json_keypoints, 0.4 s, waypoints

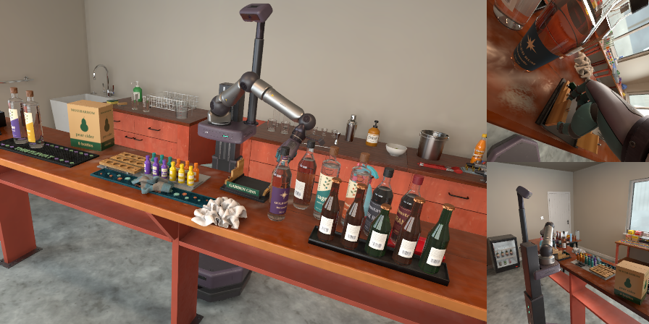R 417 494 115, -11 -31 -94, 99 -9 -9, 31, tips 14 15 124, 15 78 125, 6 45 63, -10 43 56, -22 42 50. Base. Camera 1826 819 674, -88 -32 -35, -37 92 9
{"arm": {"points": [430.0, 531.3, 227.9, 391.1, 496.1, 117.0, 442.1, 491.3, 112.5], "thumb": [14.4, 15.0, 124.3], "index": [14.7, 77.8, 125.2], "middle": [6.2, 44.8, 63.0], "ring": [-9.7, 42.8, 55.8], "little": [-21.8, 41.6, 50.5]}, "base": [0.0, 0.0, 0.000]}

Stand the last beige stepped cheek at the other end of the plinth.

{"arm": {"points": [427.2, 477.0, 233.9, 397.7, 470.8, 116.3, 434.0, 467.1, 113.1], "thumb": [16.2, 38.4, 120.3], "index": [17.4, 53.9, 120.2], "middle": [6.2, 44.3, 63.6], "ring": [-9.9, 43.0, 55.8], "little": [-21.2, 41.2, 50.8]}, "base": [-0.1, 0.1, 0.000]}
